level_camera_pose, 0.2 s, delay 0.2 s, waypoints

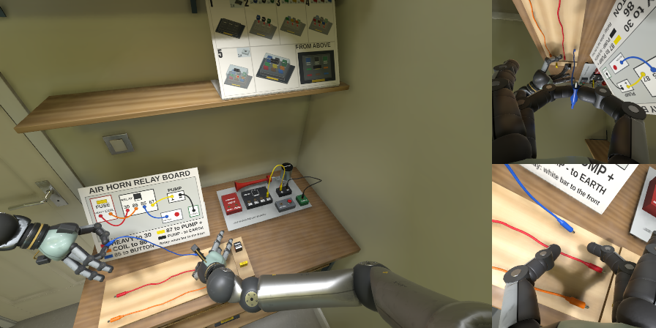R -142 722 332, -36 71 61, 66 -26 70, 36, tips 0 -28 145, 23 101 131, 0 26 146, -23 102 129. L -399 559 292, 65 73 22, -32 0 95, 4, tips 0 13 129, 23 -78 145, 0 -8 131, -23 -78 145. Base. Camera 792, 0 64 77, 100 0 0
R464680333464571561566474570036t500500500i500500500m500500500r500500500 L400640323565573522468500595004t500500500i500500500m500500500r500500500 B500500500

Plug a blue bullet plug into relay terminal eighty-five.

R464681333464571561566474570036i500503497 L415629328566572522468500595000t500496498i500501500m500506496r500501501
